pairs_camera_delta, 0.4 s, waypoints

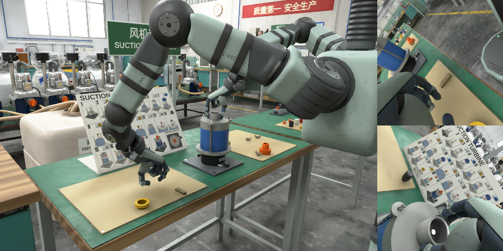R 99 -36 1032, -2 96 27, -92 -12 37, 32, tips 13 16 104, 20 62 105, 5 61 105, -8 36 47. L -98 163 776, -2 96 26, -75 16 -64, 15, tips 14 -20 90, 14 -59 92, 6 -37 63, -8 -34 55. Base. Camera 416, 1 -97 -26

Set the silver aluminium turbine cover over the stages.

R: position x=+0 y=+0 z=+0 rotation rx=+0.0 ry=+0.5 rz=+0.1 grip=+2 thumb thumb_x=+0 thumb_y=-1 thumb_z=+0 index index_x=+0 index_y=+1 index_z=+0 middle middle_x=+0 middle_y=+1 middle_z=+0 ring ring_x=+0 ring_y=+0 ring_z=+0 | L: position x=+0 y=+0 z=+0 grip=+1 thumb thumb_x=+0 thumb_y=+0 thumb_z=+0 index index_x=+0 index_y=+0 index_z=+0 middle middle_x=+0 middle_y=+0 middle_z=+0 ring ring_x=+0 ring_y=+0 ring_z=+0 | base forward=+0 left=+0 turn_left=+0.0
